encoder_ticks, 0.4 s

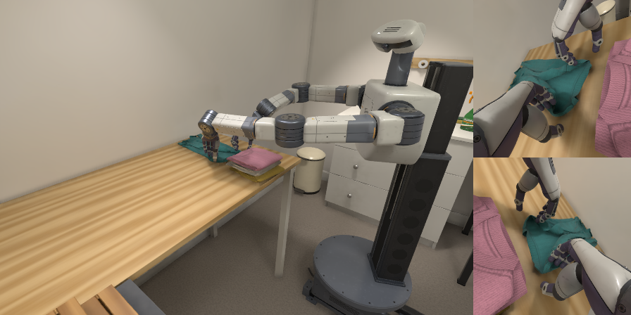R joints 86 29 -93 95 -129 69 -111, 628 -65 815, 0 0 -100, 100 8 0, 42, tips 15 18 124, 21 75 126, 4 76 125, -12 76 122, -28 78 109. L joints 85 9 -88 30 118 -65 -60, 729 58 814, 0 0 -100, -29 96 0, 42, tips 15 -19 125, 21 -75 125, 4 -75 125, -12 -77 122, -27 -78 109. Torso joints 561. Base. Camera 399 1095 1315, 20 -88 -42, -98 -22 1
3022,2376,993,3123,584,2838,790,42,15,18,124,21,75,126,4,76,125,-12,76,122,-28,78,109,3015,2148,1043,2385,3394,1307,1361,42,15,-19,125,21,-75,125,4,-75,125,-12,-77,122,-27,-78,109,561,0,0,2048

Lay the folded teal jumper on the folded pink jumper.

3003,2374,983,3115,565,2822,797,42,15,19,124,21,75,126,4,76,125,-12,76,122,-28,78,109,2994,2136,1051,2361,3389,1315,1340,42,15,-18,125,21,-75,125,4,-75,125,-12,-76,122,-27,-78,109,561,0,0,2048
